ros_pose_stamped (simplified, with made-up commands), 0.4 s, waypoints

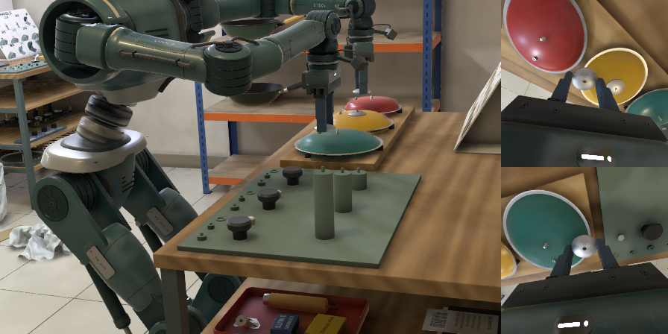R 456 50 98, 0 -1 -100, 1 -100 1, 45. L 451 428 106, 0 -1 -100, 39 -92 1, 45. Base. Camera 881 -1473 461, -35 89 -28, 93 35 -6
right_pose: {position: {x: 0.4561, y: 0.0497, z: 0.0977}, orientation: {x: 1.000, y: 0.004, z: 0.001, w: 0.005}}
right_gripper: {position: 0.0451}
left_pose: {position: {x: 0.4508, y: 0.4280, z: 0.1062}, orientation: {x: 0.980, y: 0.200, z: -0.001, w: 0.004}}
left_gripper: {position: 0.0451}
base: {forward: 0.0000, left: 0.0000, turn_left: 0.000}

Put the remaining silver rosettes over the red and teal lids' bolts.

right_pose: {position: {x: 0.4773, y: 0.1192, z: 0.0984}, orientation: {x: 1.000, y: 0.004, z: 0.004, w: 0.002}}
right_gripper: {position: 0.0373}
left_pose: {position: {x: 0.4717, y: 0.5170, z: 0.1027}, orientation: {x: 0.970, y: 0.243, z: 0.000, w: 0.003}}
left_gripper: {position: 0.0372}
base: {forward: 0.0000, left: -0.0003, turn_left: 0.000}
